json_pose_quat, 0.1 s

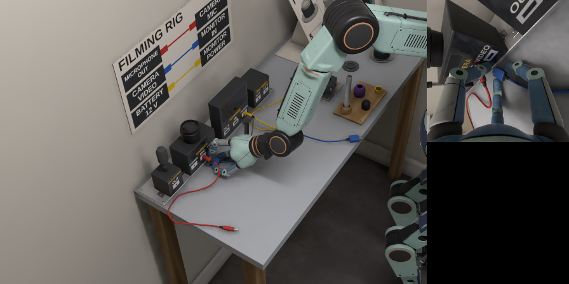R 626 204 21, 81 -12 -58, -57 9 -82, 28, tips 0 -21 147, 19 10 147, -21 10 147. Base. Camera 233 1287 1309, 24 -64 -73, -96 -25 -9
{"arm": {"position": [0.626, 0.204, 0.021], "rotation": [0.301, -0.580, 0.673, -0.348], "gripper": 0.028, "thumb": [0.000, -0.021, 0.147], "index": [0.019, 0.010, 0.147], "middle": [-0.021, 0.010, 0.147]}, "base": [0.000, 0.000, 0.000]}

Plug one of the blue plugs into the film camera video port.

{"arm": {"position": [0.627, 0.204, 0.018], "rotation": [0.301, -0.579, 0.673, -0.348], "gripper": 0.018, "thumb": [0.000, -0.018, 0.146], "index": [0.017, 0.009, 0.146], "middle": [-0.017, 0.009, 0.146]}}
